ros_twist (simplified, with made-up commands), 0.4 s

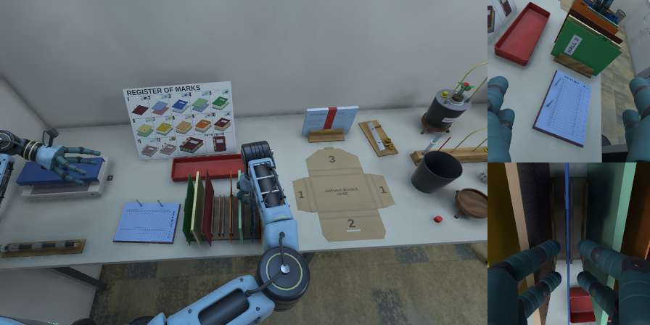R 515 -406 154, 0 4 -100, -8 100 4, 15, tips 19 -15 131, 19 16 131, -19 17 131, -19 -16 131. L 552 118 240, -1 -87 -49, -87 -24 43, 112, tips 19 66 131, 19 -66 131, -19 -66 131, -19 66 131. Base. Camera 105 -427 909, 58 6 -81, 6 -100 -3

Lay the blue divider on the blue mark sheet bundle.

right_twist: {linear: {x: 0.000, y: 0.000, z: 0.000}, angular: {x: 0.01, y: 0.01, z: 0.00}}
right_gripper: {position: 0.000}
right_thumb: {thumb_x: 0.000, thumb_y: 0.015, thumb_z: -0.001}
right_index: {index_x: 0.000, index_y: -0.012, index_z: 0.000}
right_middle: {middle_x: 0.000, middle_y: -0.010, middle_z: 0.000}
right_ring: {ring_x: 0.000, ring_y: 0.011, ring_z: 0.000}
left_twist: {linear: {x: 0.001, y: -0.001, z: 0.000}, angular: {x: 0.00, y: 0.00, z: 0.00}}
left_gripper: {position: 0.112}
left_thumb: {thumb_x: 0.000, thumb_y: 0.000, thumb_z: 0.000}
left_index: {index_x: 0.000, index_y: 0.000, index_z: 0.000}
left_middle: {middle_x: 0.000, middle_y: 0.000, middle_z: 0.000}
left_ring: {ring_x: 0.000, ring_y: 0.000, ring_z: 0.000}
cmd_vel: {linear: {x: 0.000, y: 0.000}, angular: {z: 0.000}}
